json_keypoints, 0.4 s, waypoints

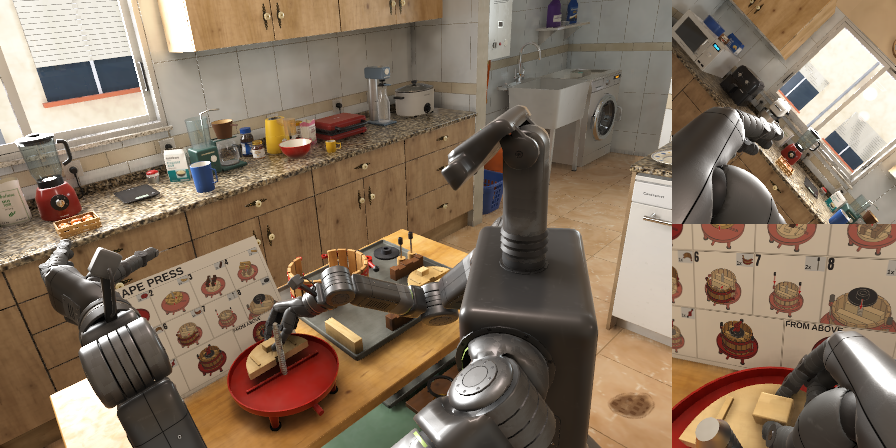R 549 -87 925, 33 55 -77, 85 -52 0, 10, tips 15 30 124, 15 63 125, 6 45 63, -10 42 56, -22 41 51. L 543 263 1353, 36 -93 2, -92 -36 -16, 96, tips 15 12 123, 21 -106 124, 4 -106 125, -13 -107 122, -28 -104 102. Base. Camera 13 671 1622, 37 -83 -41, -93 -36 -10
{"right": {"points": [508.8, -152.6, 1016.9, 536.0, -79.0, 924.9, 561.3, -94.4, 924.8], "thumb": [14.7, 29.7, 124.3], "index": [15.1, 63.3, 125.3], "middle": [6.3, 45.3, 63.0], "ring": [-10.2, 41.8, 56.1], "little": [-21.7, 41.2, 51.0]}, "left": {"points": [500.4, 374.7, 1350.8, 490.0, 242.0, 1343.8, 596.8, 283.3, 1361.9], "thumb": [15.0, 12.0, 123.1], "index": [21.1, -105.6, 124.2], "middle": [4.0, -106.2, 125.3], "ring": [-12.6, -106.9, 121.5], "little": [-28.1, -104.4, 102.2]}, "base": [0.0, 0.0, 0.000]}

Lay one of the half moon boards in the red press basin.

{"right": {"points": [500.0, -149.6, 995.6, 533.3, -77.3, 905.3, 550.3, -87.8, 905.4], "thumb": [15.9, 44.5, 119.7], "index": [17.2, 48.9, 120.6], "middle": [6.3, 45.4, 62.9], "ring": [-10.5, 42.1, 55.9], "little": [-21.2, 41.2, 50.8]}, "left": {"points": [500.1, 374.7, 1351.1, 489.7, 242.0, 1343.8, 596.5, 283.3, 1362.1]}}
